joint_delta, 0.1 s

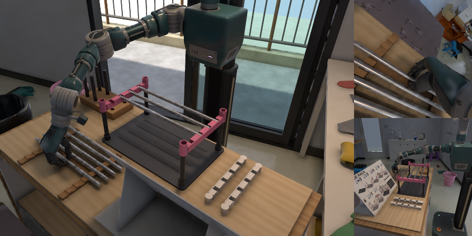R joints 79 26 -91 57 70 -60 38, 711 -135 810, -22 0 -98, 98 -1 -22, 8, tips 15 35 125, 24 58 125, 6 58 126, -10 40 62, -21 39 56. Torso joints 640. Base. Camera 1083 635 1536, -65 -49 -58, -62 79 2

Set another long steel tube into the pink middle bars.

R504502502504501495501492t501507499i500498499m500496498r500501499l500500500 B500500500
